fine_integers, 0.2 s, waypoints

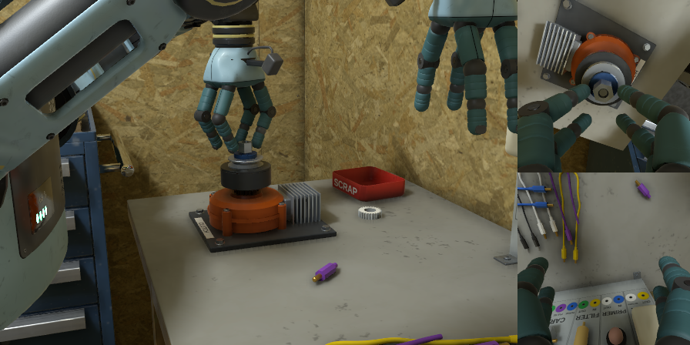R 545 -61 217, 0 0 -100, 0 100 0, 112, tips 19 -66 131, 19 66 131, -19 66 131, -19 -66 131. L 339 235 132, 0 0 -100, -82 -58 0, 27, tips 18 22 131, 19 -22 131, -19 -21 131, -19 22 131. Base. Camera 279 -624 313, 10 96 -26, 99 -11 -2
54495,-6128,21684,-5,-31392,34,11170,1857,-6585,13116,1857,6568,13122,-1857,6568,13122,-1857,-6569,13122,33934,23502,13233,27864,-14429,20,2729,1816,2168,13070,1857,-2181,13125,-1857,-2148,13092,-1857,2206,13072,0,0,0

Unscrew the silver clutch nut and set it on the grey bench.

54514,-6131,21671,-5,-31401,27,11170,1857,-6583,13116,1857,6567,13122,-1857,6567,13122,-1857,-6567,13122,35095,23872,13164,21561,-22824,-23,2736,1816,2173,13067,1857,-2172,13130,-1857,-2178,13100,-1857,2241,13061,-19,-14,1
